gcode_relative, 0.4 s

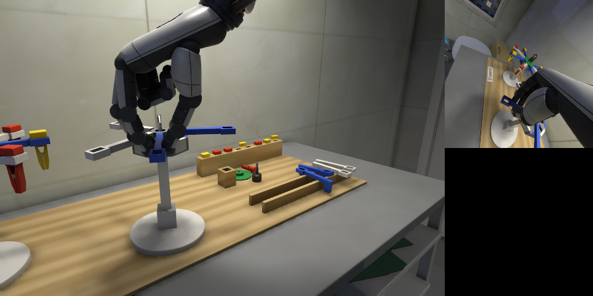R 474 368 223, 11 7 -99, 25 97 9, 7, tips 21 53 176, 34 80 178, 9 83 178, -14 61 80, -31 59 72. Base. Camera 64 407 329, 91 -31 -29, -33 -94 -2

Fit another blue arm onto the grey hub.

G91 G1 X0.0 Y0.0 Z0.0 A0.0 B0.0 C0.0 S22.2
M100 (thumb) 0.1 -10.5 0.9
M100 (index) -0.1 10.3 0.7
M100 (middle) -0.1 8.3 0.7
M100 (ring) 0.5 -2.4 3.3
M100 (little) -0.8 0.0 2.5
